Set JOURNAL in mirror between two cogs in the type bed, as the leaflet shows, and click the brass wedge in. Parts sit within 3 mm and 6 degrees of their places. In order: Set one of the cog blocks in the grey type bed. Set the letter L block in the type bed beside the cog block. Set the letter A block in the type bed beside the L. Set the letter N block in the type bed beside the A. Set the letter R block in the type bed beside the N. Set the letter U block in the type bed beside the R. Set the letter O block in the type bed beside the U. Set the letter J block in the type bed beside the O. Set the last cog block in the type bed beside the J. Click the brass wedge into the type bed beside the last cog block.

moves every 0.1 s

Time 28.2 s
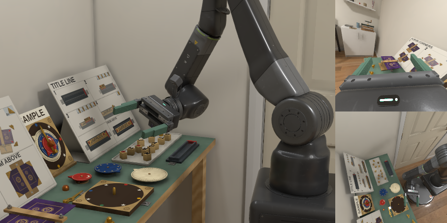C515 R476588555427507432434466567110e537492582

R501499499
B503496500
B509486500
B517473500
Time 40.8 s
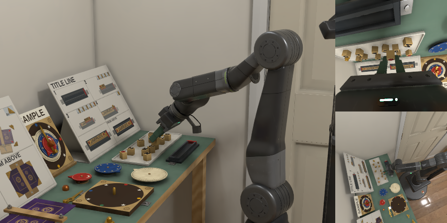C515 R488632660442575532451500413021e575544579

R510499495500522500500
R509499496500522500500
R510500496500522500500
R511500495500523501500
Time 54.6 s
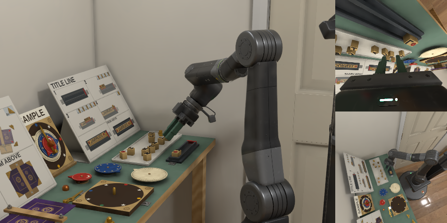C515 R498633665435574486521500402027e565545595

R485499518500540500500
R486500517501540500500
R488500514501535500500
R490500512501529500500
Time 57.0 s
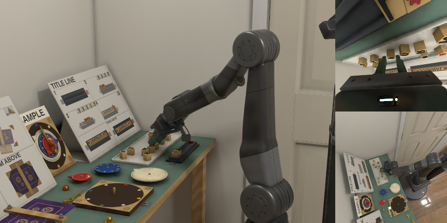C515 R488641678452574547429500429027e562545590

hold
hold
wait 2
R500496500
R500491500
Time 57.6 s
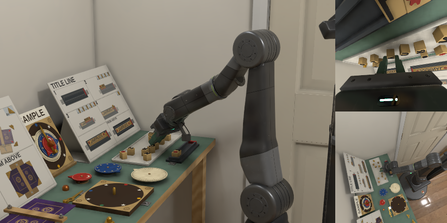C515 R488641678452574547429500429021e562545590

R500485499
R500482499500499499500
R501482499500497499500
R503486497500494500500
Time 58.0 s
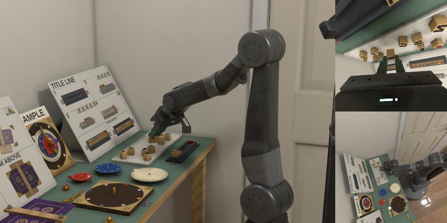C515 R488634678452574546431500428021e565545587

R506491495500487500500
R508495492500481500500
R509496490500477500500
R510498489500472499500
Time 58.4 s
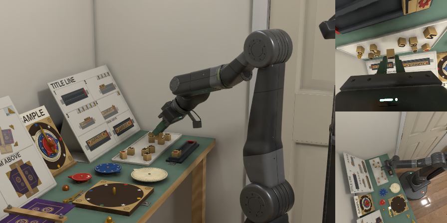C515 R491631675441574532452500412021e569544585

R511499488500468500500
R513500487499464500500
R515500485500461500500
R515500484500459500500
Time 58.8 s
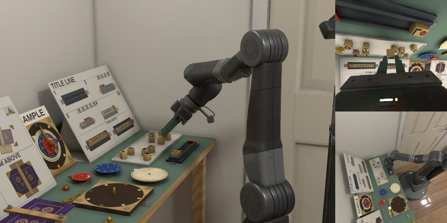C515 R497631669433574498504501400021e566545592

R515501484500459499500
R516501484499459499500
R516501484499459499500
R516503484500460499500
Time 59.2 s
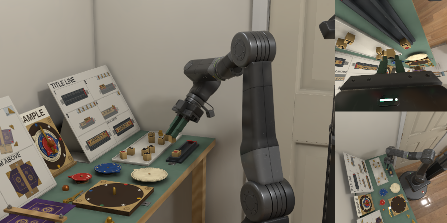C515 R504630662447574459561501421021e561547605

R515505485500462499500
R512506487500468499500
R509506490500476499500
R506504493500485499500
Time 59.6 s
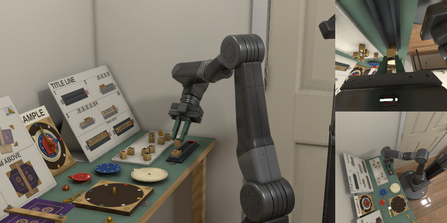C515 R509633657472574439591501459020e555550612

R504502497500492500500
R502501498500497500500
hold
hold
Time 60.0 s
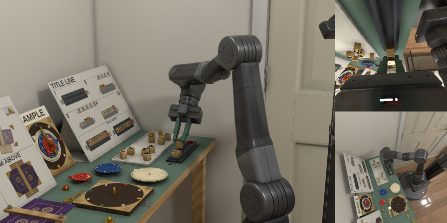C515 R510634656477574437594500465020e554551613

hold
R500504499
R500509499
R500511499
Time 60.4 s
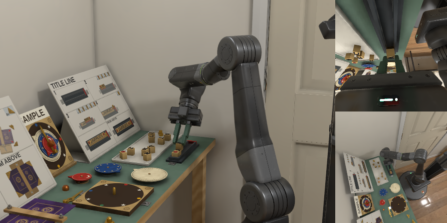C515 R510636656477574437594500465020e553551614

R500511499
R500510498
R499507498
R499504498
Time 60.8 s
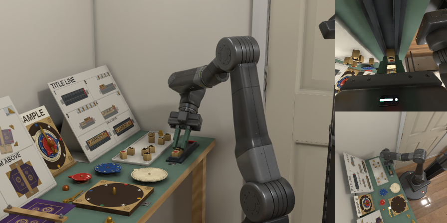C515 R510640656477574437594500465020e552552616

R500503497500500500515
hold
hold
hold
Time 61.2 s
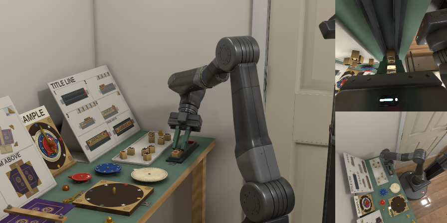C515 R510641656477574437594500465024e552552616

hold
hold
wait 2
R500496499
R500492499
